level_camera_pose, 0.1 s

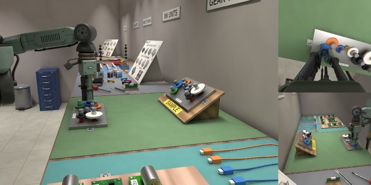R -201 225 868, -1 100 -1, 45 0 -89, 19. Base. Camera 1102, 0 23 97, 100 0 0
R450556467499600499545500411019 B500500500

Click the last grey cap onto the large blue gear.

R450555467499600499545500411026
